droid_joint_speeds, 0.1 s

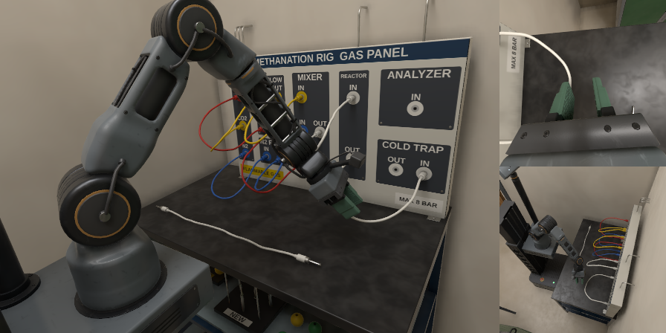R joints 22 32 113 99 -29 134, 488 -271 121, 22 -61 -76, -97 -17 -15, 32. Torso joints 512. Base. Camera -157 -483 485, 74 57 -35, 58 -81 -10

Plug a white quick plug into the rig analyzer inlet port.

[-0.36, 0.25, 0.01, 0.30, -0.77, 0.54, 0.66, 0.000, 0.000, 0.000, 0.00]
